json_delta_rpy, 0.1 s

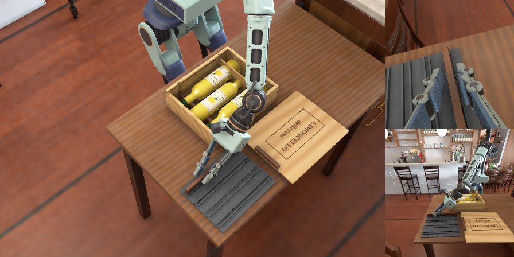R 553 -451 53, 0 -71 -71, -100 -1 0, 25. Base. Camera 972 -900 1287, -39 37 -85, 68 73 1

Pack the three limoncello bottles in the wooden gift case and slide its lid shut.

{"arm": {"position": {"x": 0.4, "y": 0.2, "z": -1.9}}}
